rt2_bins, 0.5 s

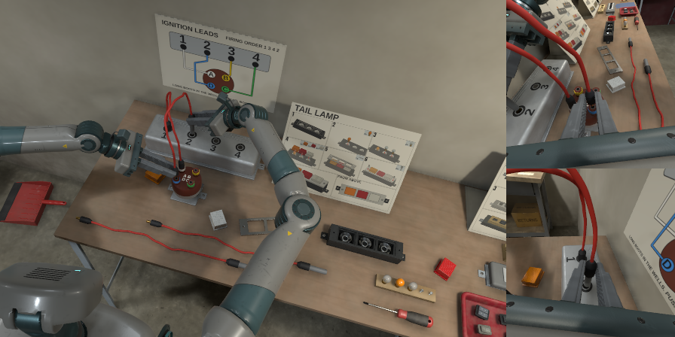R 820 33 170, 22 80 -56, 96 -26 0, 21. L 613 32 153, 21 -80 -56, -97 -26 0, 17. Base. Camera -49 -296 1221, 57 7 -82, 25 -96 9

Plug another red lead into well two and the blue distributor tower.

0 126 129 119 128 128 128 253 128 128 119 128 128 128 255 128 128 128
